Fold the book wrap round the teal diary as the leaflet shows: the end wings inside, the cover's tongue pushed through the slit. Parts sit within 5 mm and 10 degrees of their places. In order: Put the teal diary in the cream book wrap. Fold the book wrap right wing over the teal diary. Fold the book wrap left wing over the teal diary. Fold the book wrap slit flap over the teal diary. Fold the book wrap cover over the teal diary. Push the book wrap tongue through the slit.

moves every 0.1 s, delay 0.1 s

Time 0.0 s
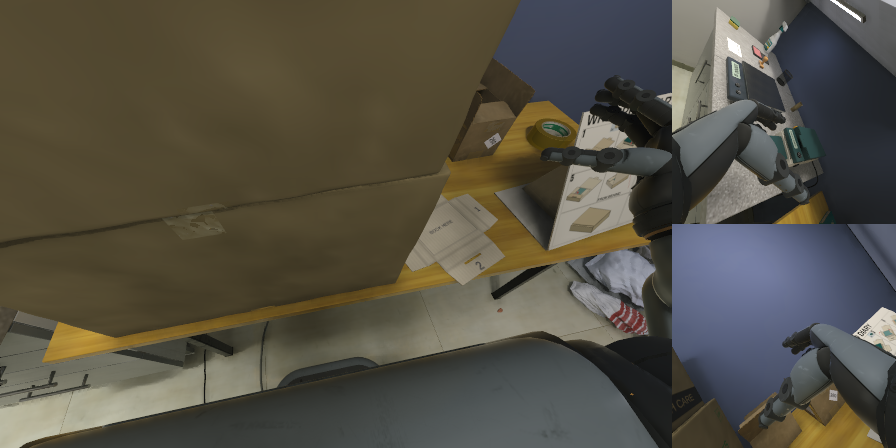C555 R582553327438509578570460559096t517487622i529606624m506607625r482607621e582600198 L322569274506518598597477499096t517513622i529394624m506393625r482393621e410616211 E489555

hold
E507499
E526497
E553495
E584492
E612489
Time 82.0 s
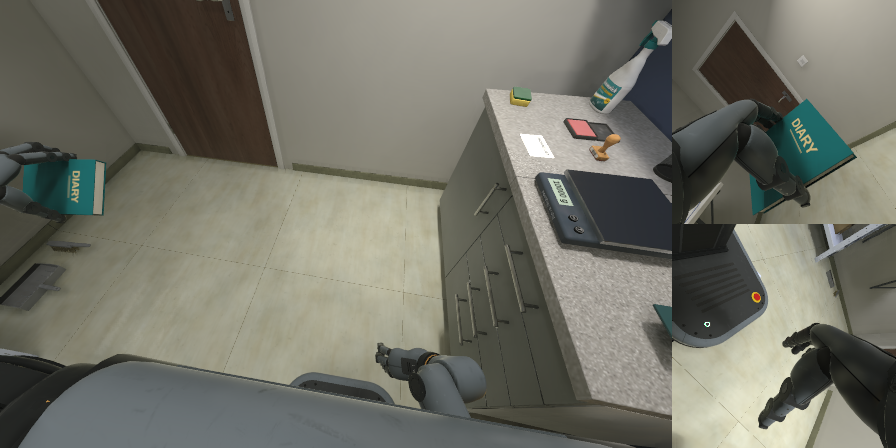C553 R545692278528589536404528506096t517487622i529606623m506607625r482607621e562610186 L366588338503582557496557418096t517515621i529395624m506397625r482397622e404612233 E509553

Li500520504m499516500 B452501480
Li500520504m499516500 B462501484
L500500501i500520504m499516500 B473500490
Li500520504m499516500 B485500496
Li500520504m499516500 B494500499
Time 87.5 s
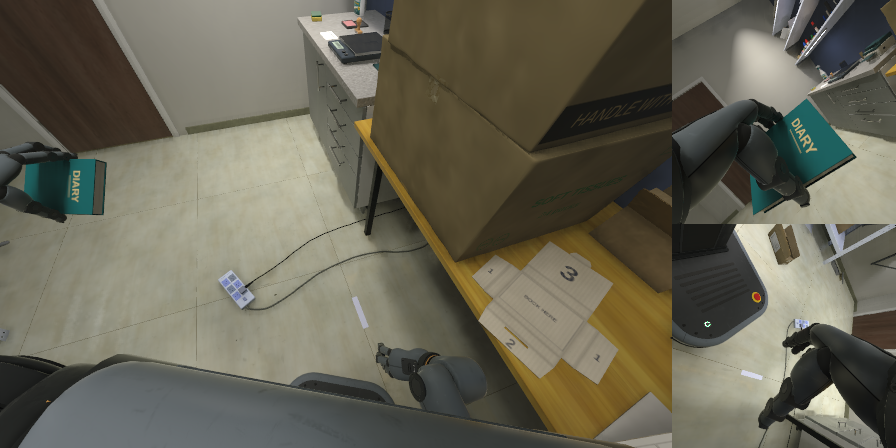C553 R545692278528589536404528506096t517487622i529606623m506607625r482607621e562610184 L366588338503582557496557418096t517515621i529395624m506397625r482397622e403612228 E509553

Li500520504m498517500 B492501420
Li500520504m498517500 B492501418
Li500520504m498517500 B492501418
Li500520504m498517500 B492501419
Li500520504m498517500 B492501420
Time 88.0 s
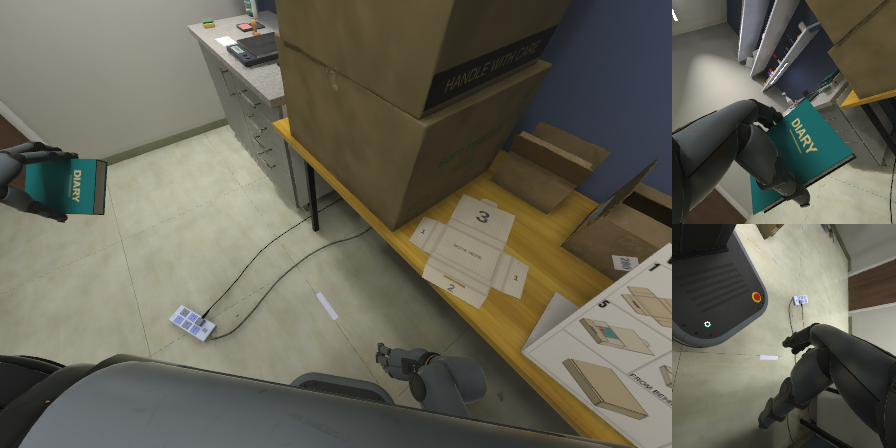C553 R545692278528589536404528506096t517487622i529606623m506607625r482607621e562610184 L366588338503582557496557418096t517515621i529395624m506397625r482397622e403612228 E509553

Li500520504m498517500 B492501421
Li500520504m498517500 B492501423
Li500520504m498517500 B493501427
Li500520504m498517500 B493501431
Li500520504m498517500 B494501435
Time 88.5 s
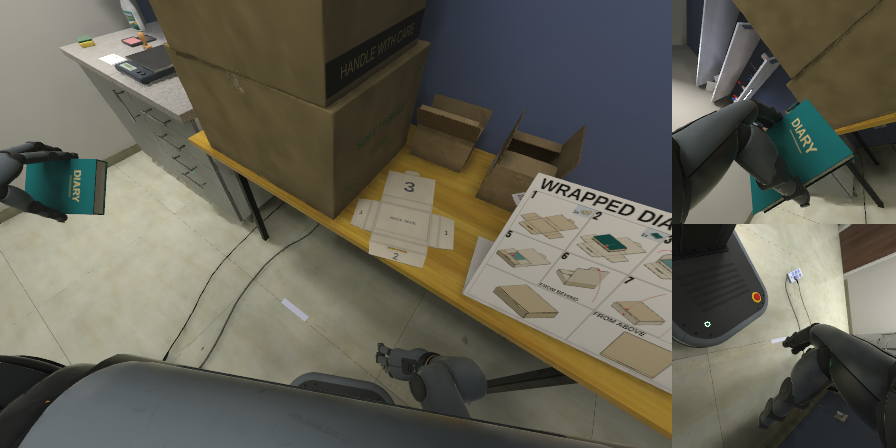C553 R545692278528589536404528506096t517487622i529606623m506607625r482607621e562610184 L366588338503582557496557418096t517515621i529395624m506397625r482397622e403612228 E509553

Li500520504m498517500 B494501439
L500499499i500520504m498517500 B495501444
Li500520504m498517500 B495501450
Li500520504m498517500 B496501457
L499499499i500520504m498517500 B496501463
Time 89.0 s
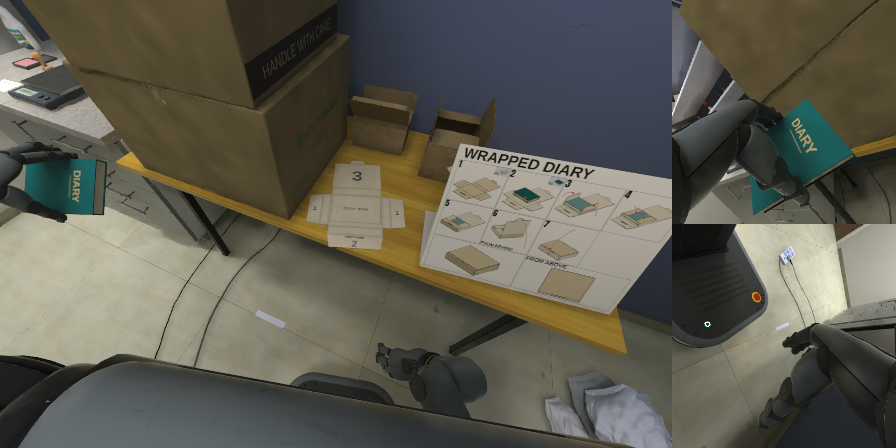C553 R545692278528589536404528506096t517487622i529606623m506607625r482607621e562610183 L366588338503582557496557418096t517515621i529395624m506397625r482397622e403612229 E509553

Li500520504m498517500 B497501469
Li500520504m498517500 B498501476
Li500520504m498517500 B499501484
R499500501 L500499499i500520504m498517500 B499501491
Li500520504m498517500
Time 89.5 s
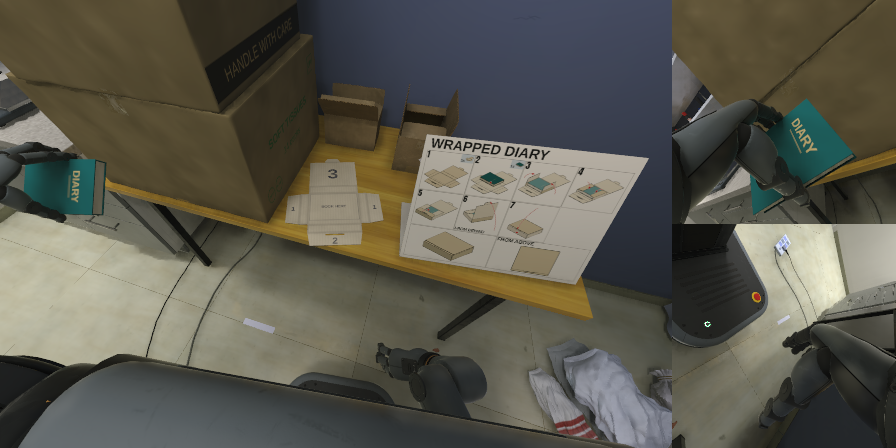C553 R545692278528589536404528506096t517487622i529606623m506607625r482607621e561610182 L366588338503582557496557418096t517515621i529395624m506397625r482397622e403612230 E509553

Li500520504m498517500
Li500520504m498517500
Li500520504m498517500
Li500520504m498517500
Li500520504m498517500
Li500520504m498517500
Li500520504m498517500
Li500520504m498517500
Li500520504m498517500
Rt500499500i500501500 Li500520504m498517500 B500500500
Rt500494498i501507497m500504498r500502499 Li500520504m498517500
Rt500486493i502514492m500512493r499508496 Li500520504m498517500
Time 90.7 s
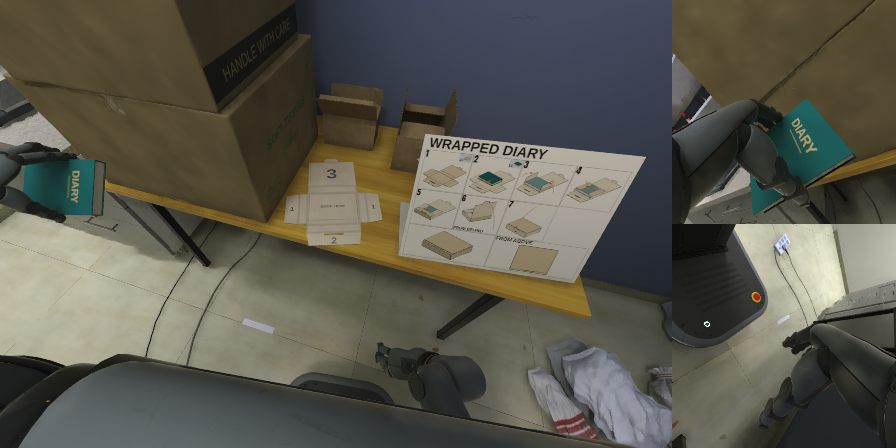C553 R545692278528589536404528506096t517487622i529606623m506607625r482607621e561610182 L366588338503582557496557418096t517515621i529395624m506397625r482397622e403612230 E509553

Rt500480488i502520487m500515490r498516490 Li500520504m498517500
Rt500482487i502518486m500516488r498518488 Li500520504m498517500
Rm500510492r499512491 Li500520504m498517500
Rt500495495i501506493m500509492r499506494 Li500520504m498517500
Rr499505495 Li500520504m498517500
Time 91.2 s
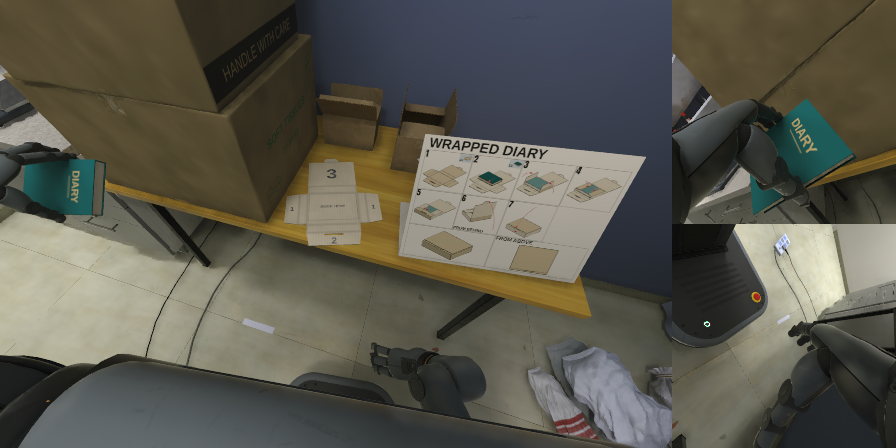C553 R545692278528589536404528506096t517465608i532627609m506626612r480625609e561610182 L366588338503582557496557418096t517515621i529395624m506397625r482397622e403612230 E509553

Rm500504497 Li500520504m498517500
R499497502 Li500520504m498517500
R497490505501500501500 Li500520504m498517500
R494479511501500502500 Li500520504m498517500
R490467518502501502500 Li500520504m498517500
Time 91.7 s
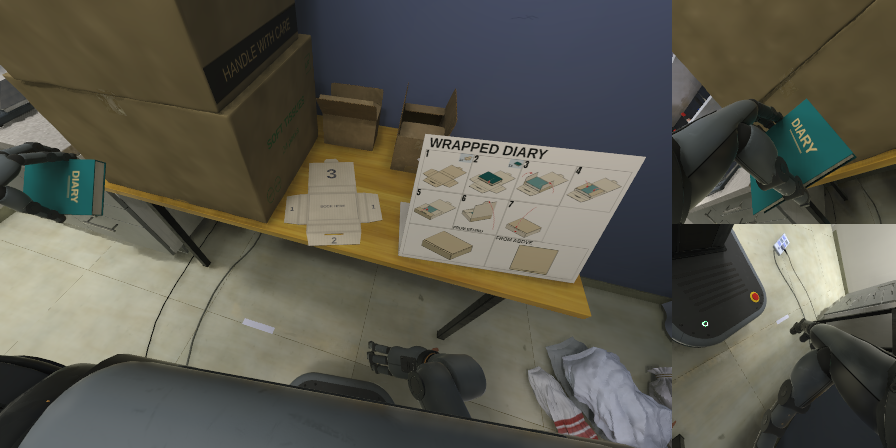C553 R544690279527589536404527506096t517463606i532630606m506631607r480630604e561610182 L366588338503582557496557418096t517515621i529395624m506397625r482397622e403612230 E509553

R486457524503501503500e492507509 Li500520504m498517500
R484449528503501504500e491511514 Li500520504m498517500
R483446530503501504500e492514520 Li500520504m498517500
R483446531503501504500e500516527 Li500520504m498517500
R482447532503501504500e509518534 Li500520504m498517500
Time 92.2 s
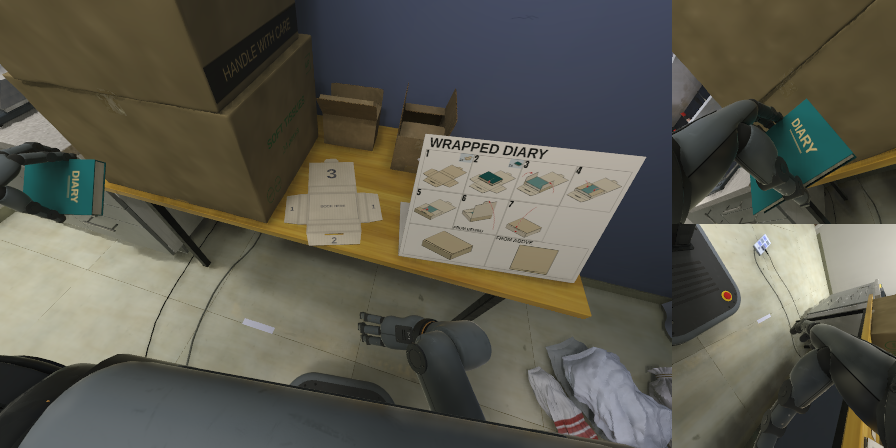C553 R536666293523589541403521509096t517463606i532630606m506631607r480630604e558615188 L366588338503582557496557418096t517515621i529395624m506397625r482397622e404612230 E509553

R480449532503501505500e511518541 Li500520504m498517500
R478451534504501505500e511517548 Li500520504m498517500
R475452535504500505500e514515556 Li500520504m498517500
R475457538504500505500e511512560 Li500520504m498517500
R476465542504501505500e509506562 Li500520504m498517500
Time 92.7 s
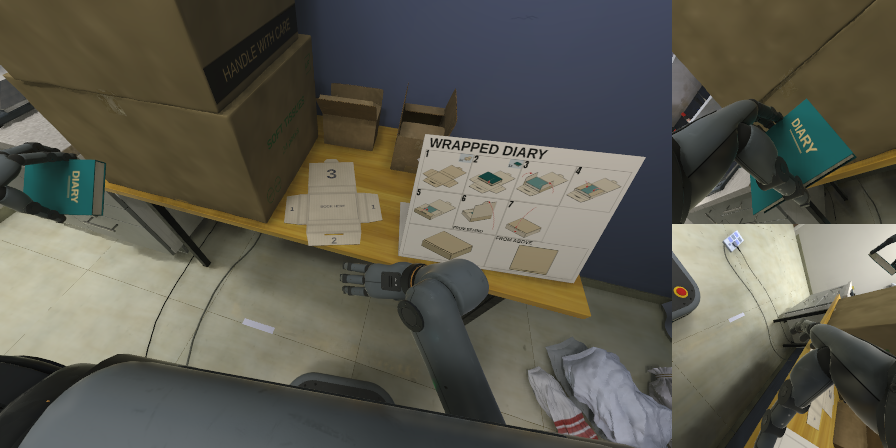C553 R524638312516587546401512511096t517463606i532630606m506631607r480630604e564624213 L366588338503582557496557418096t517515621i529395624m506397625r482397622e404612230 E509553

R478476547504501505500e511500561 Li500520504m498517500
R481488552503500504500e509495558 Li500520504m498517500
R483498557503500503500e510489556 Li500520504m498517500
R483504561503500503500e505486551 Li500520504m498517500
R484508562503500503500e504483549 Li500520504m498517500
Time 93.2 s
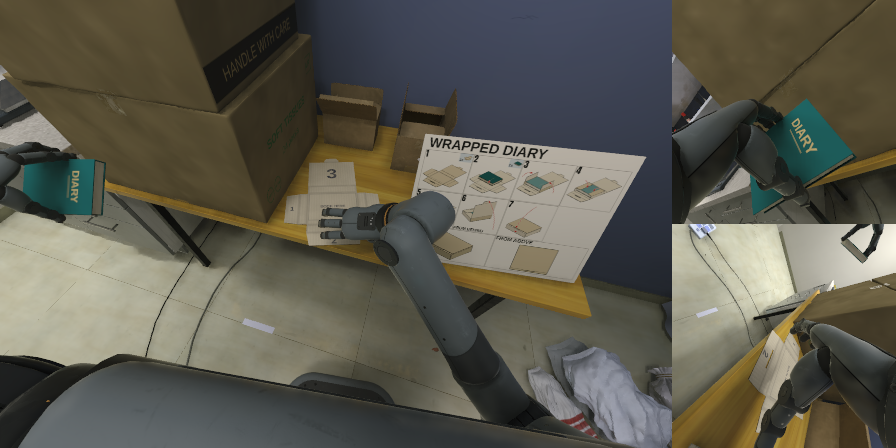C553 R512627339511586551401505513096t517463606i532630606m506631607r480630604e569623247 L366588338503582557496557418096t517515621i529395624m506397625r482397622e403612230 E509553

R484509562503500504500e500481546 Li500520504m498517500
R485509562504500504500e499477546 Li500520504m498517500
R485509562504501503500e497472546 Li500520504m498517500
R486509560503501503500e494468544 Li500520504m498517500
R486508554503500503500e493465541 Li500520504m498517500
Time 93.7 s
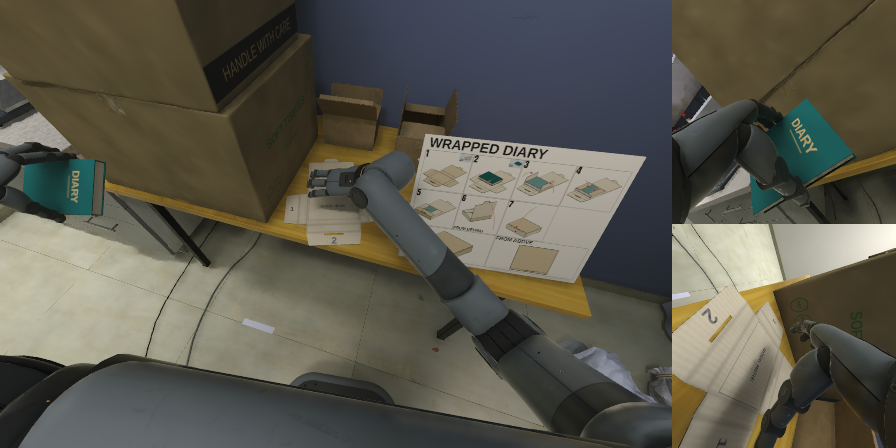C553 R502631374507584554401499515096t517463606i532630606m506631607r480630604e568611275 L366588338503582557496557418096t517515621i529395624m506397625r482397622e403612230 E509553

R490507545503500503500e494467534 Li500520504m498517500
R495505531e496474524 Li500520504m498517500
R498503518502500501500e498484514 Li500520504m498517500
Re500494505 Li500520504m498517500
R501502501 Li500520504m498517500
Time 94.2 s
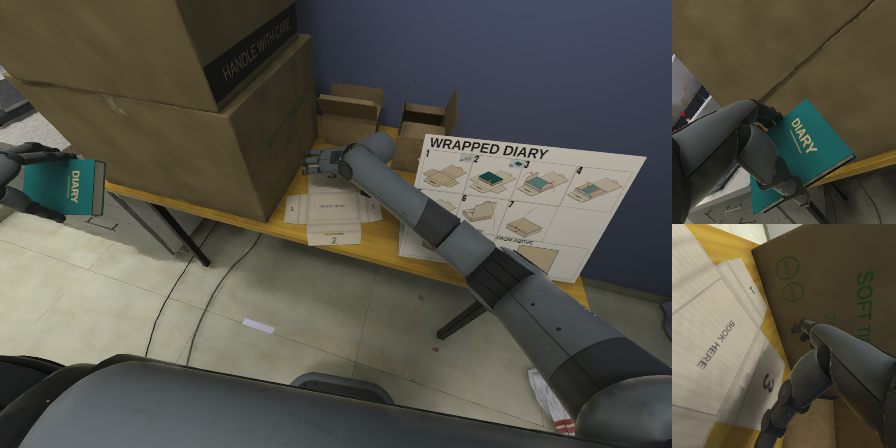C553 R497633395505582557401495515096t517463606i532630606m506631607r480630604e565594291 L366588338503582557496557418096t517515621i529395624m506397625r482397622e403612230 E509553

Li500520504m498517500
Li500520504m498517500
R500504500 Li500520504m498517500
R500512500501500500500 Li500520504m498517500
R499521501502501500500 Li500520504m498517500
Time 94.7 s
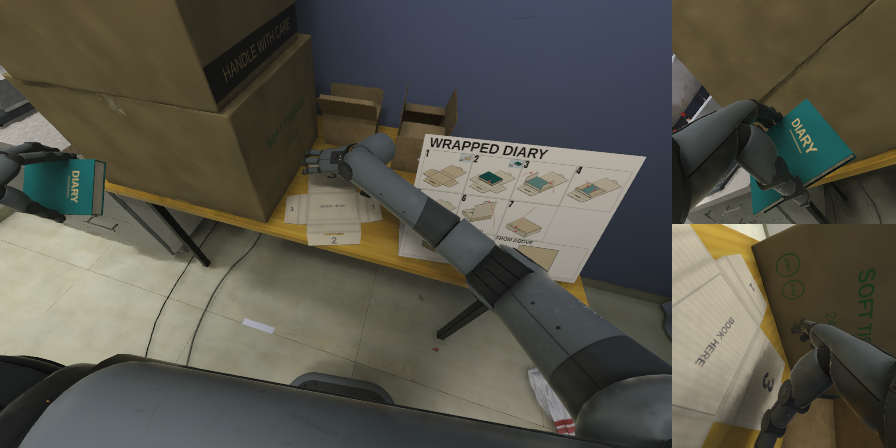C553 R497634396504582557401495515096t517463606i532630606m506631607r480630604e564594292 L366588338503582557496557418096t517515621i529395624m506397625r482397622e403612230 E509553

R499526502503501500500 Li500520504m498517500
R500525501 Li500520504m498517500
R500519500501501500500 Li500520504m498517500
R500512500 Li500520504m498517500
R500508499 Li500520504m498517500
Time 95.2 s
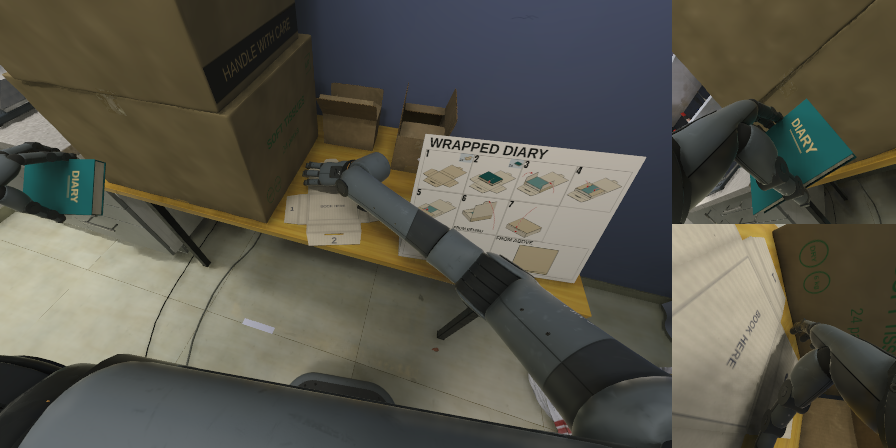C553 R496646397505580560402494516096t517463606i532630606m506631607r480630604e561597290 L366588338503582557496557418096t517515621i529395624m506397625r482397622e403612230 E509553

R500505499 Li500520504m498517500
Li500520504m498517500
Li500520504m498517500
Rt502500500 Li500520504m498517500
Li500520504m498517500
R500502498500499500500i500499501 Li500520504m498517500
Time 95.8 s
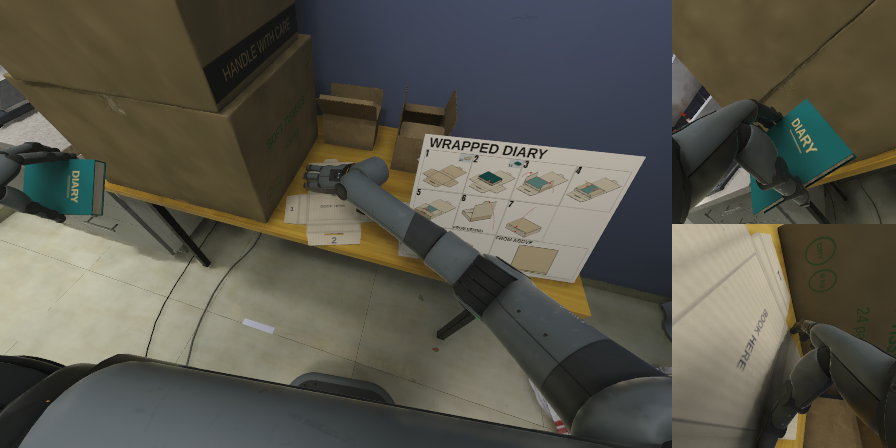C553 R496648397506580560402494517096t516463606i532630606m506631607r480630604e560598290 L366588338503582557496557418096t517515621i529395624m506397625r482397622e403612230 E509553

R500502495500497500500 Li500520504m498517500
R501502491500497500500t503500500 Li500520504m498517500
R503502487500500500500 Li500520504m498517500
R505502484500503500500 Li500520504m498517500
R506502480500504500500 Li500520504m498517500
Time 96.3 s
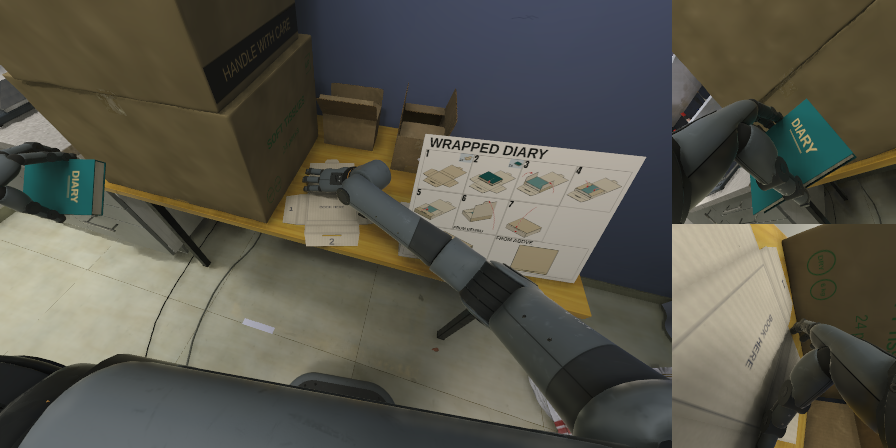C553 R497648393505580560401494515096t516463606i532630606m506631607r480630604e563600287 L366588338503582557496557418096t517515621i529395624m506397625r482397622e403612230 E509553

R507502477500504500500i500499501 Li500520504m498517500
R507502476500503500500 Li500520504m498517500
R507502475499503501500t503500500 L504500499500501500500i500520504m498517500
R507502476499504501500 L510503498499504500500i500520504m498517500
R507502476500505500500 L520508495498509501500i500520504m498517500
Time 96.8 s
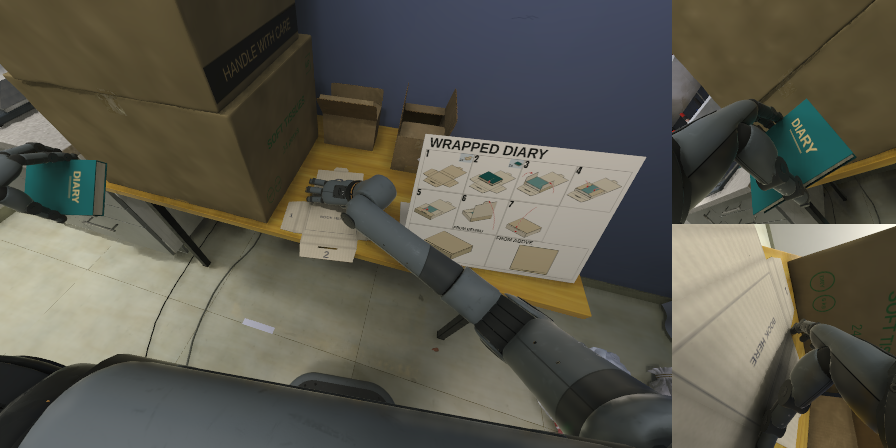C553 R500648380508580560402494521096t516463606i532630606m506631607r480630604e570608277 L367589338504582557495557418096t517515621i529395624m506397625r482397622e404612230 E509553

R507502477500506500500t503499500 L531512493497514501500i500520504m498517500
R507502478500507500500 L539516491497518501500i500520504m498517500
R507502478500507500500 L544518490496520501500i500520504m498517500
R506502479500507501500 L546519490496521501500i500520504m498517500
R506502483500506501500 L546519490496521501500i500520504m498517500
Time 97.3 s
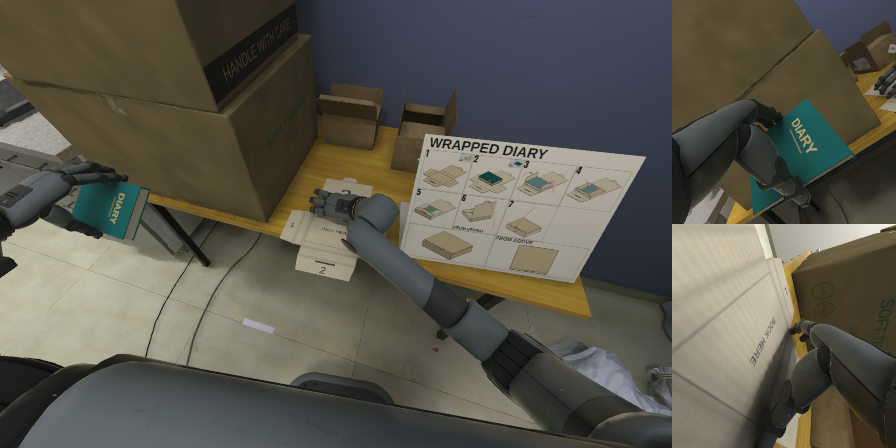C553 R503648368515580559405494532096t517463606i532630607m506631607r480630604e572616265 L387598333518586548469552420096t517515621i529395624m506397625r482397622e406612225 E509553

R504500488499504500500 L546519490496522501500i500520504m498517500
R503495495 L547520490497522502500i500520504m498517500
R503487496500502502500 L547520491497522502500i500520504m498517500
R505480489500503505500t500499499i500500499 L547519491497522502500i500520504m498517500
R507477476500504509500t498499499 L547519492497521503500i500520504m498517500
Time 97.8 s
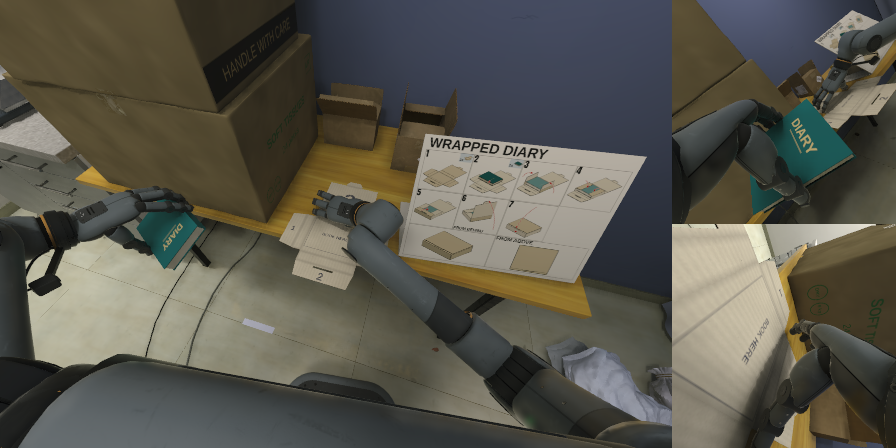C553 R505644363517580557408493538096t519463607i532629607m506631607r480630604e572619259 L413609327531589532437545437096t517515621i529395624m506397625r482397622e407612222 E509553

R511479460500507514500 L547519494497520503500i500520504m498517500
R514484450499509518500 L548519497498521503500i500520504m498517500
R515488447499509519500 L549519499498521504500i500520504m498517500
R517495448499509519500e499502424 L548518502498518505500i500520504m498517500
R521507449499510519500 L548516506497513506500i500520504m498517500e498504524
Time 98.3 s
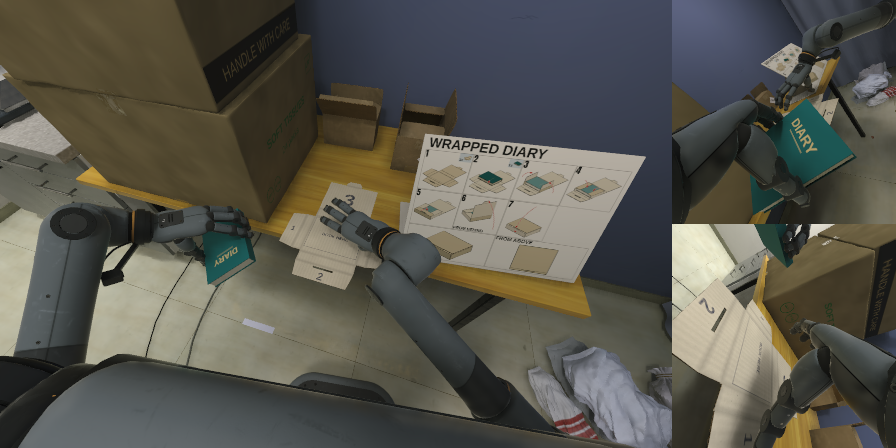C553 R511635339500583555420467550096t518463607i532629606m506631607r480630604e576623233 L440621325534593514414537465096t517515621i529395624m506397625r482397622e405613228 E509553

R523516450499510520500 L548513510496506507500i500520504m498517500e501506527
R524522451499510520500 L548509516496498509500i500520504m498517500
R524525452499510520500 L548506520496491511500i500520504m498517500
R524526453499510520500 L548505523497487511500i500520504m498517500e511507534
R522523458499509517500 L545504522497484510500i500520504m498517500e518509534
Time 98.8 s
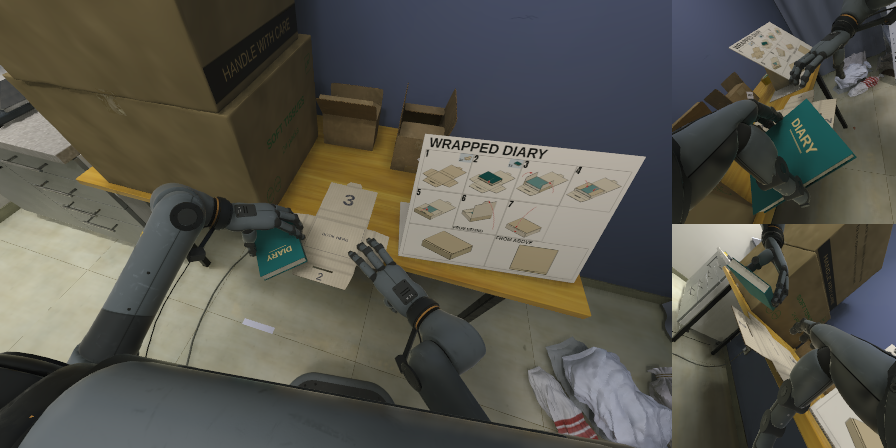C553 R523645312479580556449442564096t518463607i532629606m506631607r480630604e576613191 L466628333518598506409519463096t517515621i529395624m506397625r482397622e405615244 E509553

R516517469499507513500 L540503519498481509500i500520504m498517500e522510529
R510511482499504508500 L535503516499478507500i500520504m498517500
R504505492 L531502513500476506500i500520504m498517500
L529501511501475505500i500520504m498517500
L528501510501475504500i500520504m498517500
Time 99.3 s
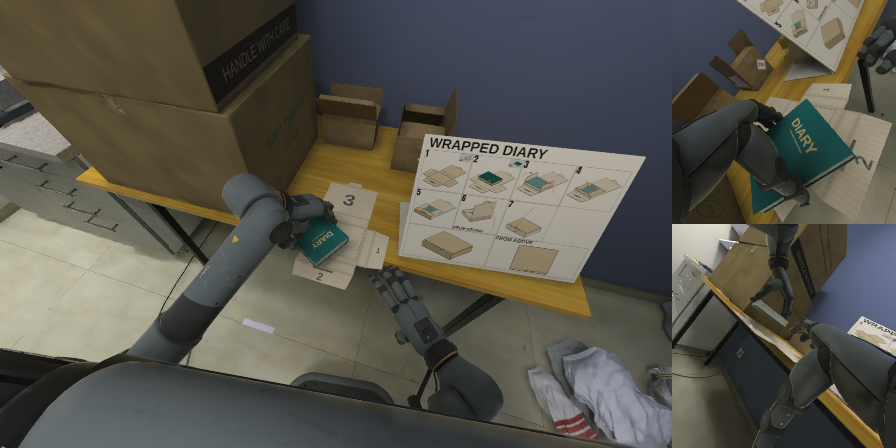C553 R529651300471577557465436568096t518463607i532629606m506631607r480630604e579601178 L486631342500600505429504430096t517515621i529395624m506397625r482397622e417620259 E509553

L527501510501475504500i500520504m498517500
L525501509501476505500i500520504m498517500
L522501508501480504500i500520504m498517500
L516500506500486502500i500520504m498517500e520499512
L509499503500491501500i500520504m498517500e509498510
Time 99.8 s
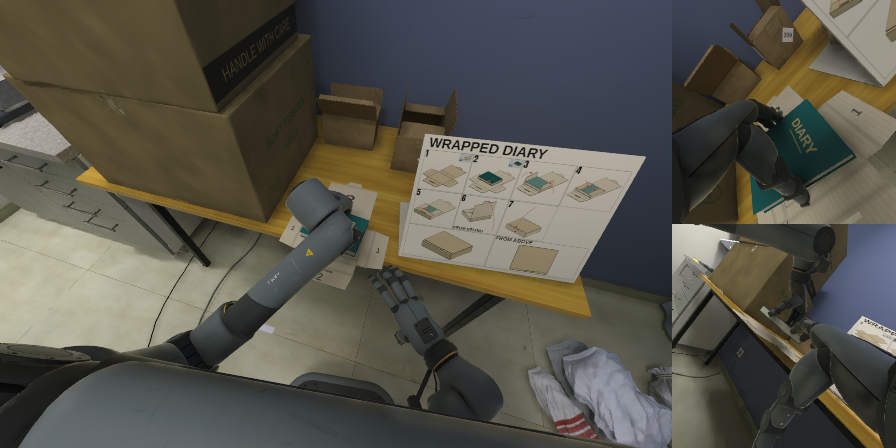C553 R529651300471577557465436568096t518463607i532629606m506631607r480630604e579601178 L499632346491599504463500407096t517515621i529395624m506397625r482397622e434623266 E509553

Li500520504m498517500
Li500520504m498517500
L500499500i500520504m498517500
Li500520504m498517500
Rt503502501i500501500 Li500520504m498517500
Rt530522510i500504498m500503501r500501499 Li500520504m498517500
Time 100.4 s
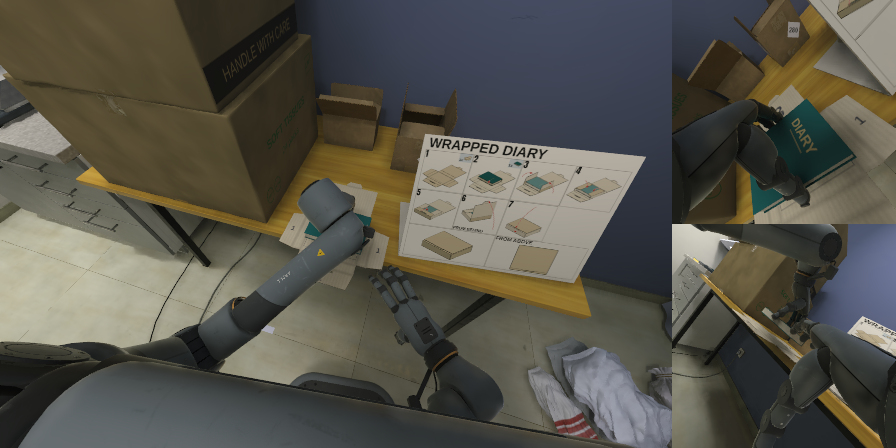C553 R529651300471577557465436568096t518463607i532629606m506631607r480630604e579601178 L500632347490599503468500405096t517515621i529395624m506397625r482397622e437623269 E509553

Rt559558505i501508495m500509500r500505498 Li500520504m498517500
Rt561594486i501510493m500517496r499508497 Li500520504m498517500
Rt524610463m500515495r499511494 Li500520504m498517500
Rt490586462i500504496m500508497r499506497 Li500520504m498517500
Rt472550477i500502497m500502500 Li500520504m498517500
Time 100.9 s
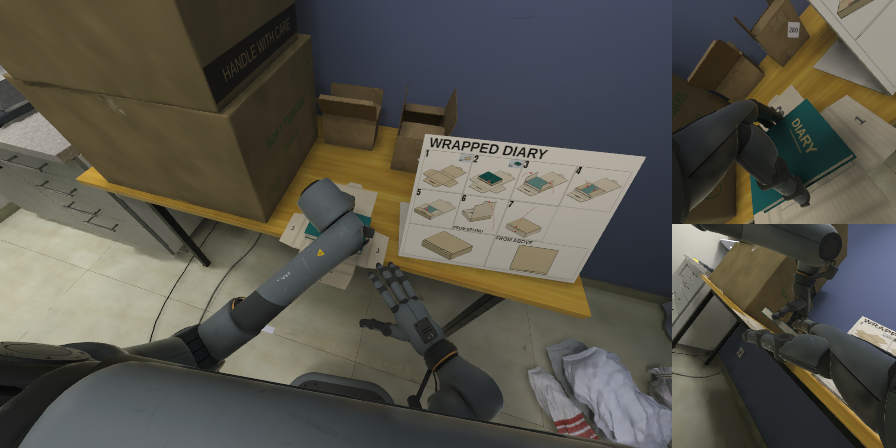C553 R529651300471577557465436568059t587570589i533641599m506650603r478641599e579601178 L500632347490599503468500405096t517515621i529395624m506397625r482397622e437623269 E509553

Rt487514495i500501499r500501499 Li500520504m498517500
Rt494498506i499496505m500482514r501495505 Li500520504m498517500
Rt491490514i498483516m500426519r504458522 Li500520504m498517500
Rt481485516i497476519m500395484r508409506 Li500520504m498517500
Rt474484513i497475517m500415448r508404461 Li500520504m498517500
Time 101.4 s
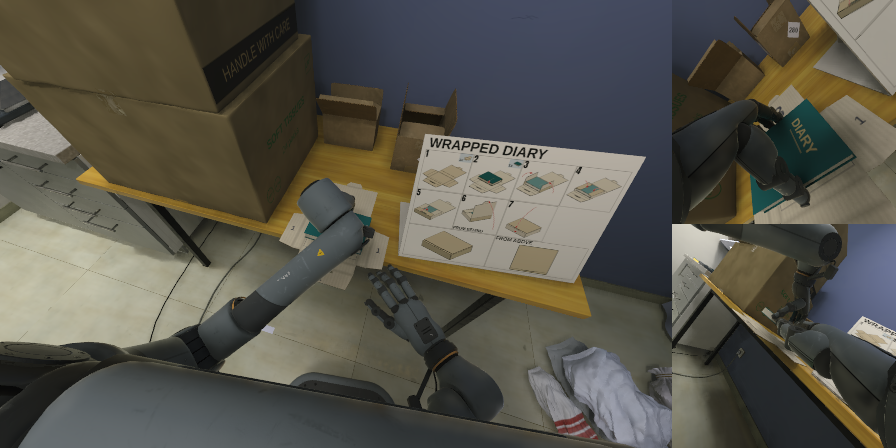C553 R529651300471577557465436568009t560592586i532632607m506603625r481618615e579601178 L500632347490599503468500405096t517515621i529395624m506397625r482397622e437623269 E509553

Rt479488506m500461447r504440440 Li500520504m498517500
Rt489494501i499492504m500493474 Li500520504m498517500
Rt496497501i500496502m500499493 Li500520504m498517500
Rt498498502m500501494r500501496 Li500520504m498517500
R499502501t498499500 L499501500i500520504m498517500
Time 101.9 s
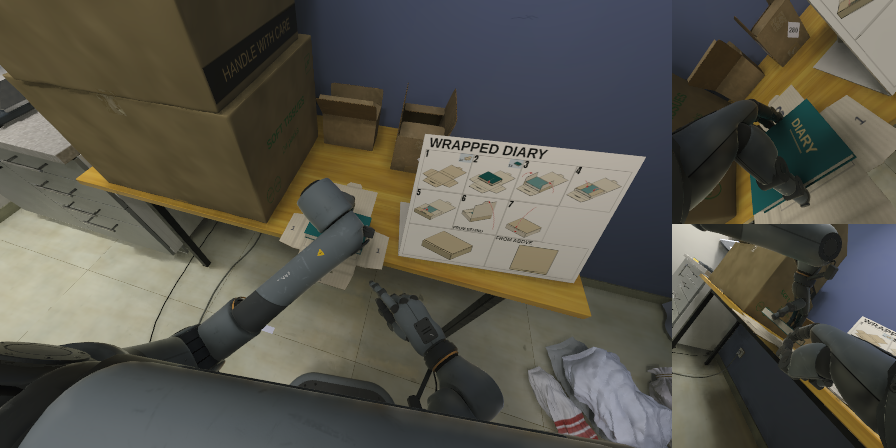C553 R529651300471577557465436568000t537578595i530611620m506539569r487537561e579601178 L500632347490599503468500405096t517515621i529395624m506397625r482397622e437623269 E509553

R498506504501501501500r500500499 L497507501500499499500i500520504m498517500
R497512508502502501500 L495513501501499498500i500520504m498517500
R496519512503503501500 L493517501501499497500i500520504m498517500
R496523514504503502500 L494517501500499497500i500520504m498517500
R497525514504502502500 L497513501i500520504m498517500
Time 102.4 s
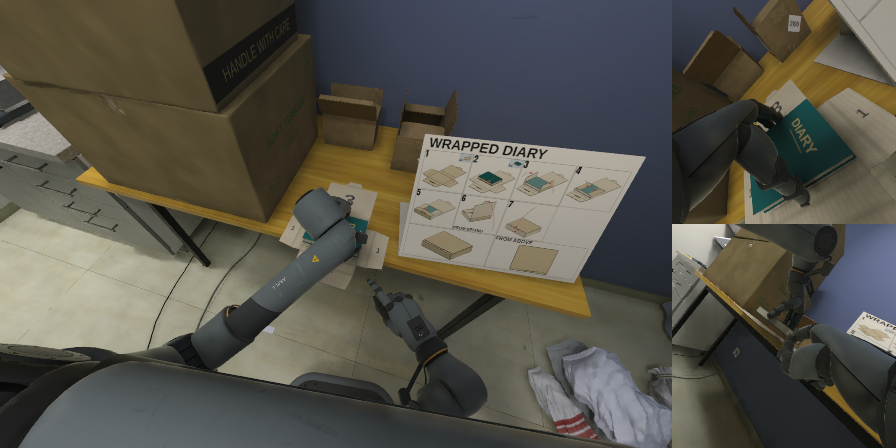C553 R527657304471574561469433567000t535577594i530610621m506541564r487538559e576605181 L498639348493600504470502405096t517515621i529395624m506397625r482397622e434624265 E509553

R499523512503502501500 L500509500i500520504m498517500
R500516508502502501500 L500506500i500520504m498517500
R500510504 L500503499i500520504m498517500
Li500520504m498517500
L500501500i500520504m498517500
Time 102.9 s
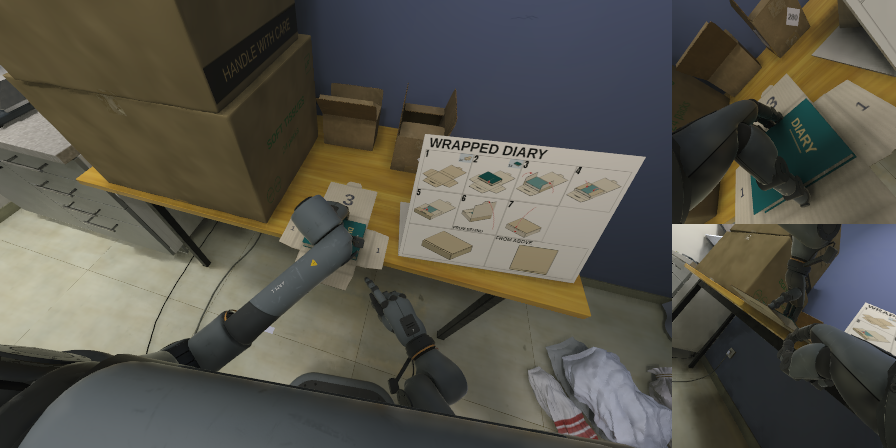C553 R527667309472571565472429565000t535577594i530610621m506541564r487538559e573612188 L498643348494600504470502405096t517515621i529395624m506397625r482397622e433624263 E509553

Li500520504m498517500
Li500520504m498517500
R500500504 L500502500501500500500i500520504m498517500
R501501514500499500500 Li500520504m498517500
R501500519 L500503500i500520504m498517500
R501497516 Li500520504m498517500
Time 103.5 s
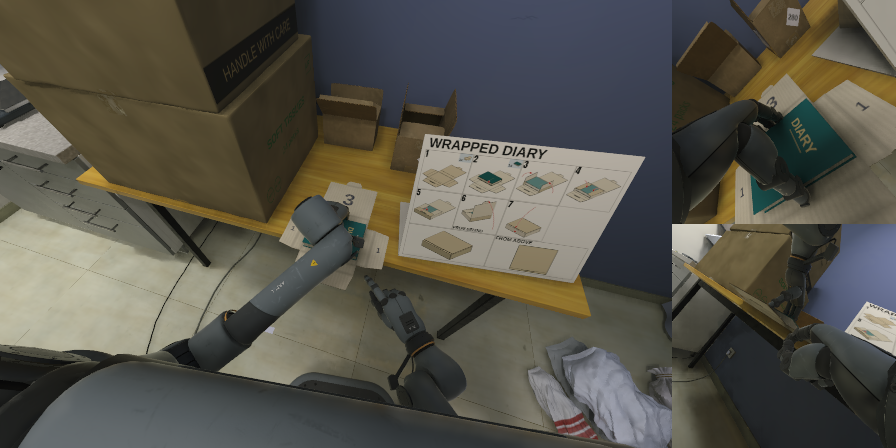C553 R527667312471571565472429565000t535577594i530610621m506541564r487538559e574613191 L498643348494600504470502405096t517515621i529395624m506397625r482397622e433624263 E509553

R501493509 Li500520504m498517500
R501489504 Li500520504m498517500
R501486501 Li500520504m498517500
R501485500499500499500 Li500520504m498517500
R501484500497500499500i500501499 Li500520504m498517500
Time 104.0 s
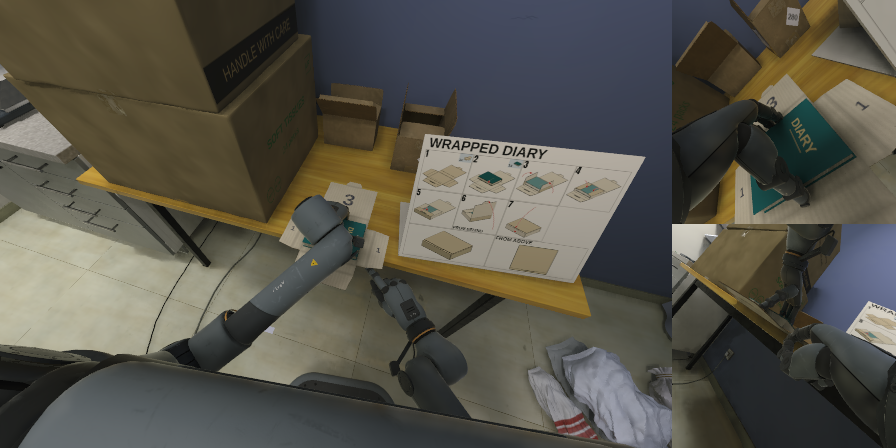C553 R528662317471571564471429565000t535577594i529610621m506541564r487538559e574614192 L498643348494600504470502405096t517515621i529395624m506397625r482397622e433624263 E509553

R501482501496499498500 Li500520504m498517500
R501484502496498498500 Li500520504m498517500
Ri500503499 Li500520504m498517500
Ri500503499 Li500520504m498517500
R500500500i500503499 Li500520504m498517500
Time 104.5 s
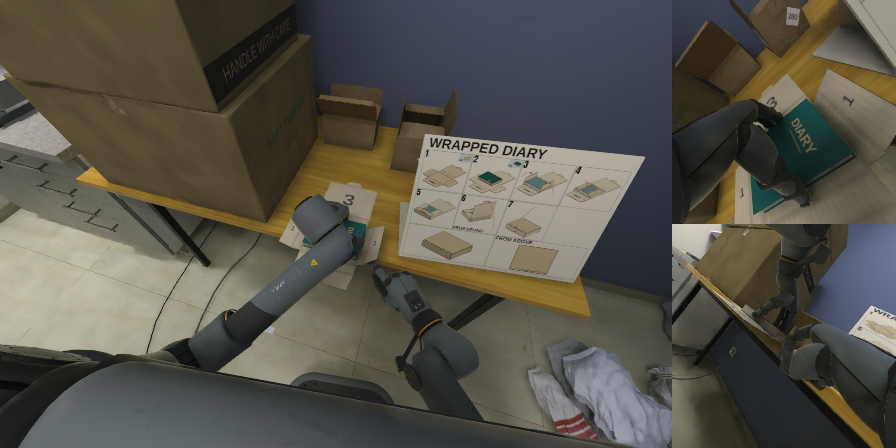C553 R528655317472575560468434568000t535577594i529609621m506541564r487538559e574613191 L498643348494600503470501405096t517515621i529395624m506397625r482397622e433624263 E509553

Li500520504m498517500
R500496502498500499500 Li500520504m498517500
R500488505495499498500 Li500520504m498517500
R499483507493498497500 Li500520504m498517500
R498482509492496496500 Li500520504m498517500
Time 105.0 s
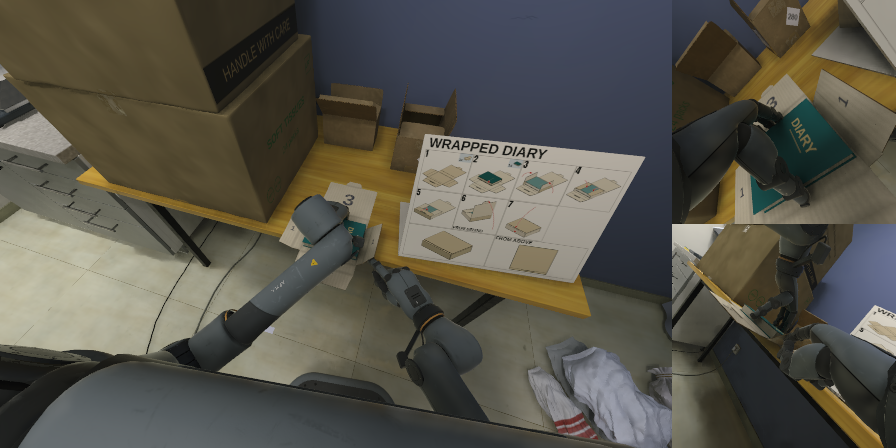C553 R528652318473579555466438571000t535577594i529610621m506541564r487538559e574613191 L498643348494600503470501405096t517515621i529395624m506397625r482397622e433624263 E509553

R497483509492496496500 Li500520504m498517500
R496485509493496496500 Li500520504m498517500
R495488509494495496500e506507519 Li500520504m498517500
R493491508495495497500i500503499e507506519 Li500520504m498517500
R492495507496496498500 Li500520504m498517500
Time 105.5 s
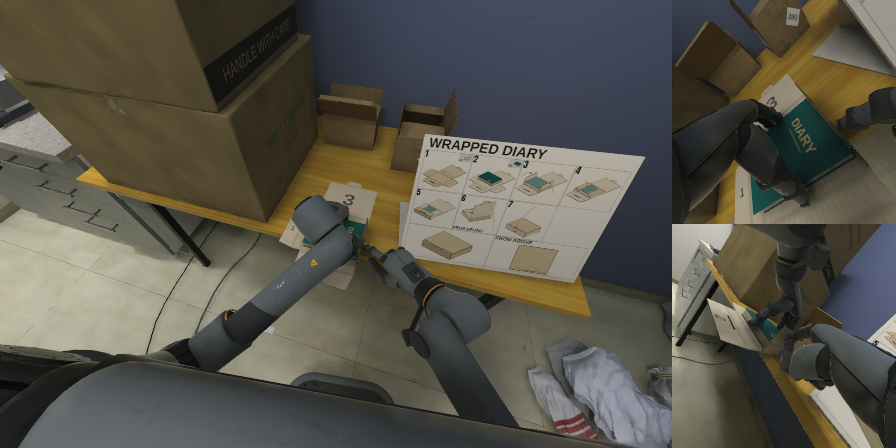C553 R526644322475587542456451575000t535577594i530610621m506541564r487538559e577617200 L498643348494600504470502405096t517515621i529395624m506397625r482397622e433624263 E509553

R491499505496498498500 Li500520504m498517500
R491502503497500498500 Li500520504m498517500
R493506502498500498500 Li500520504m498517500
R495509501498500499500 Li500520504m498517500
R498510501 Li500520504m498517500
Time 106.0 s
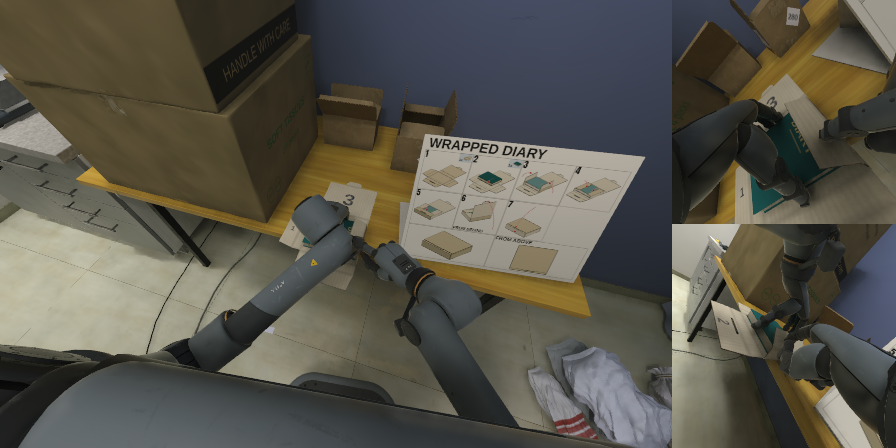C553 R522645324477590537452457576000t535577594i530612620m506541564r487538559e576620206 L498643348494600504470502405096t517515621i529395624m506397625r482397622e433624263 E509553

R499509500 Li500520504m498517500
R500506500i500498500 Li500520504m498517500
R500503500499500499500 Li500520504m498517500
Ri500496501 Li500520504m498517500
Ri500497501 Li500520504m498517500
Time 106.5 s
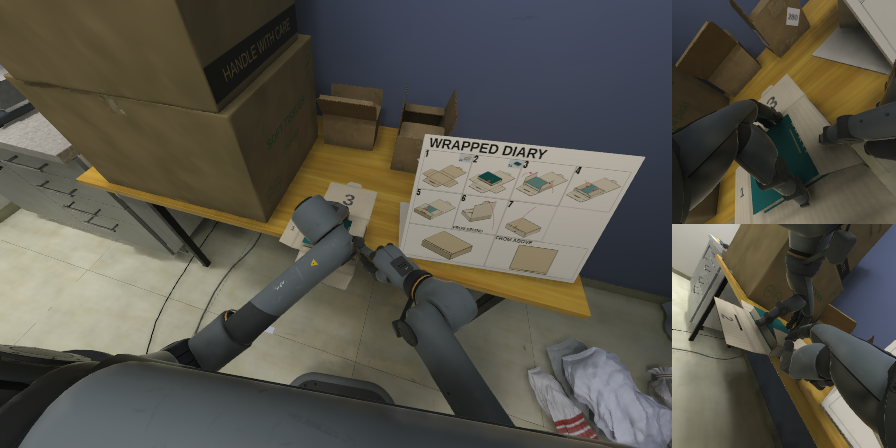C553 R522647324477590536452457577000t535577594i530615618m506541564r487538559e575620206 L498643348494600504470502405096t517515621i529395624m506397625r482397622e433624263 E509553

R500501502 Li500520504m498517500
R498499505499498500500i500496502 Li500520504m498517500
R496498507 Li500520504m498517500
R495500509500498499500i500495502 Li500520504m498517500
R495503508500498499500i499495502 Li500520504m498517500
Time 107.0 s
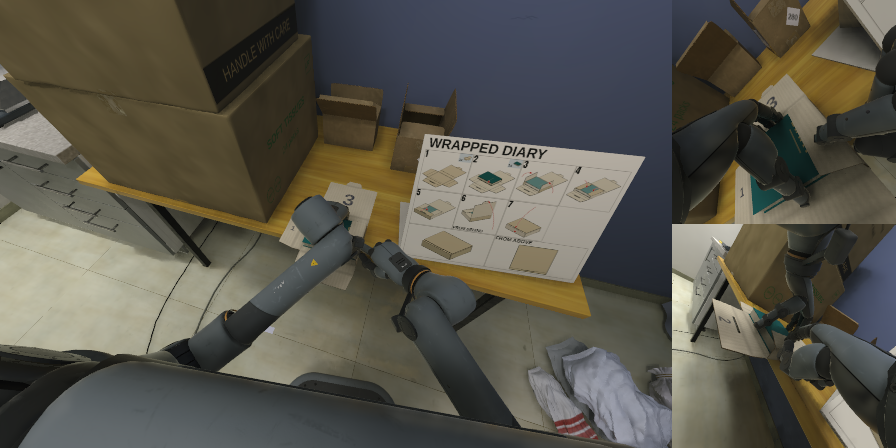C553 R521646326476590536451457576000t535577594i530612620m506541564r487538559e576620209 L497643348494600504470502405096t517515621i529395624m506397625r482397622e433624263 E509553

R497506505i499495502 L500501500i500520504m498517500
R499508502i500495502 L500500500i500520504m498517500
Li500520504m498517500
Ri500495502 L500500500t500479503i500520504m498517500
Li500520504m498517500
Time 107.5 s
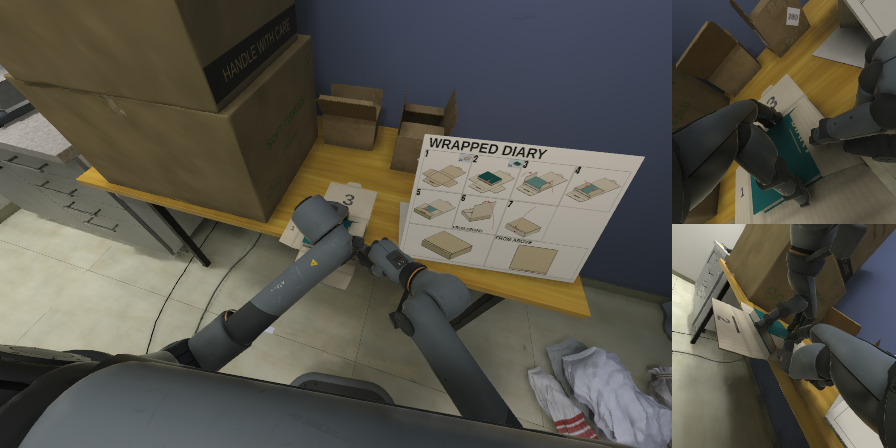C553 R520647328475590537450456574000t535577594i530610620m506541564r487538559e576621211 L497643348494600504470502405096t517515621i529395624m506397625r482397622e433624263 E509553

Li500520504m498517500
Lt499489503i500511503m499509501r501504501
R500505501 Lt500499500i500501500m500501500r500501500
Lt500501500i500499500m500499500r500499500
Lt500501499i500499500m500498500r500498499
Lt500501499i500499500m500498500r500498499
Lt500502498i500499500m500498499r500497498
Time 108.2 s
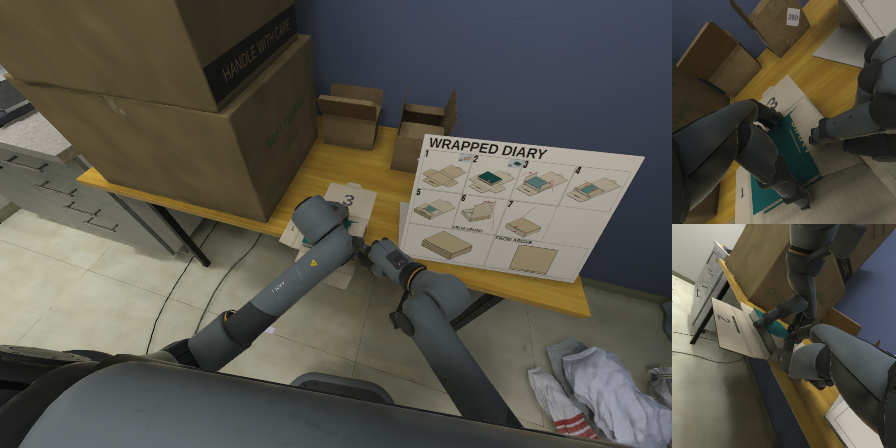C553 R519647328475590537450456574000t535577594i530610620m506541564r487538559e577621211 L497643348494600504470502405096t517517620i529392623m506395625r482395622e433624263 E509553

Ri499495503 L500501500t500507496i501494496m500492496r499491495
Lt500509496i501489492m500489493r499488494
Lt500505498i501493494r499491495
Li501493494
Ri499493502 Li500499499m500498499
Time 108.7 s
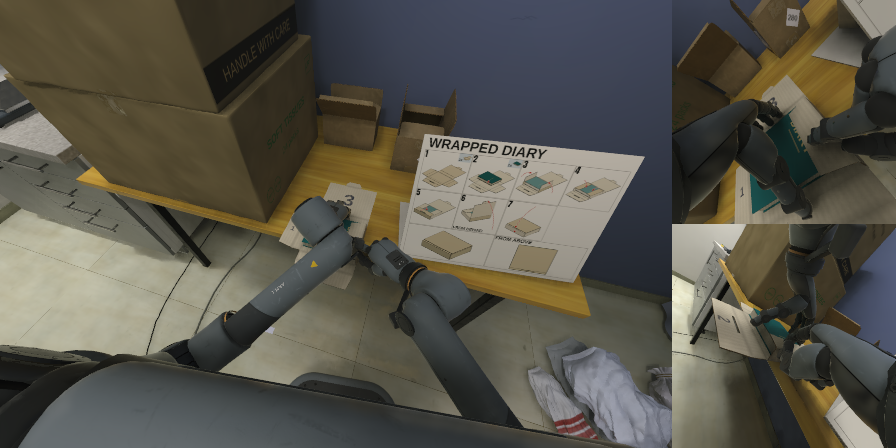C553 R519647328475590537450455574000t535577594i530611621m506541564r487538559e576621211 L497643348494600504470502405096t517525616i530384617m506384619r481383615e433624263 E509553

Lm500499500
hold
Ri500496501 Li500501501
hold
Ri499495502
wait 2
L499499501
L499495501
L498489501
